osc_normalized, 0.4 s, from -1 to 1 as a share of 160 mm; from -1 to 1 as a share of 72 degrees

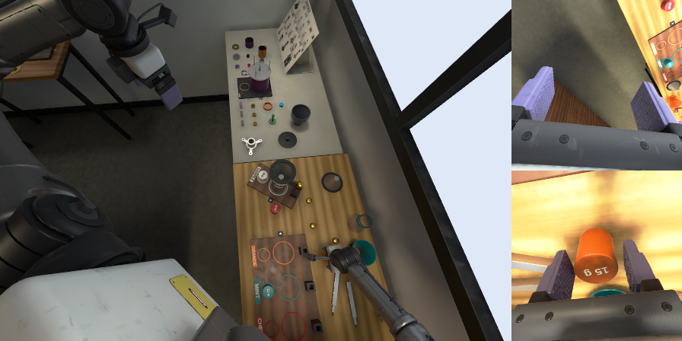R 374 -230 42, 0 -1 -100, 66 75 0, 60. L 313 410 622, 0 0 -100, 0 -100 0, 94. Base. Head 40 69. Camera 203 36 962, 28 23 -93, 64 -77 0

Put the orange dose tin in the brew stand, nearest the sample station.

[-0.001, 0.001, -0.026, 0.000, 0.000, 0.000, 0.58, 0.000, 0.000, 0.000, 0.000, 0.000, 0.000, -1.00, 0.000, 0.000, 0.000, 0.000, 0.000]
